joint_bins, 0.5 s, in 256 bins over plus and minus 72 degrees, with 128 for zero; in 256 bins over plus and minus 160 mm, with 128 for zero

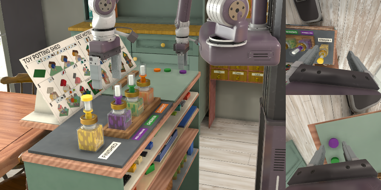R joints 62 55 35 73 0 19 -50, 250 -546 915, -1 1 -100, 21 98 1, 56. L joints 30 23 22 93 0 41 -50, 414 392 1155, 1 0 -100, 34 94 0, 94. Torso joints 903. Base. Camera 120 1490 1534, 16 -92 -36, -99 -15 -4

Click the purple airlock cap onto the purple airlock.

128 137 128 122 128 126 128 152 128 128 128 128 128 128 128 255 128 128 128 128
